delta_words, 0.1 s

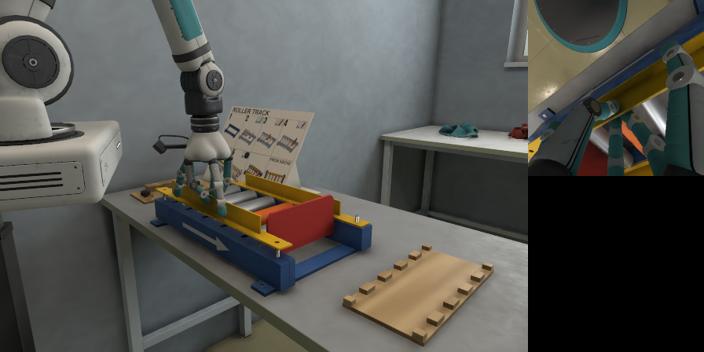R -124 260 802, 0 100 0, 76 0 65, 1, tips 0 -6 146, 89 -29 145, 5 7 147, -6 7 147, -89 -29 145. Base. Camera 378, 0 26 97, 100 2 0

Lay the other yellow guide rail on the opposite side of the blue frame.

R up 1 tipaway 0 open 16t500523484i500500500m484480482r514481484l499500500 B500500500
